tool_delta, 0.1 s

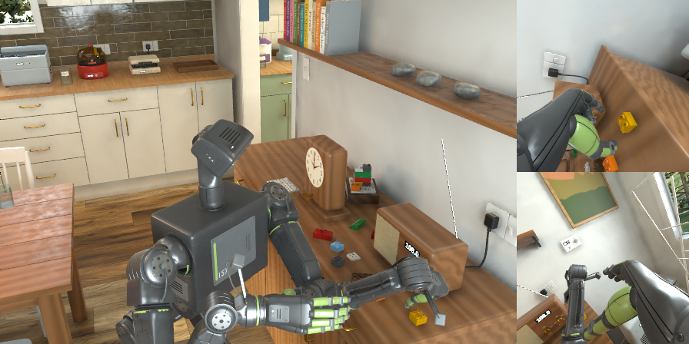R 125 660 804, 71 29 65, 71 -25 -66, 96, tips 15 -12 123, 21 106 124, 4 106 125, -13 107 122, -28 104 102. L 410 820 975, -16 86 48, -94 2 -34, 38, tips 15 -10 124, 15 -83 126, 6 -44 74, -10 -40 66, -21 -39 60. Base. Camera 888, -1 41 91, 100 2 0

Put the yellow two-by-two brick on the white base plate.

R500500500 L504503509498497501501t500500500i500500500m500500500r500500500l500500500 B500500500
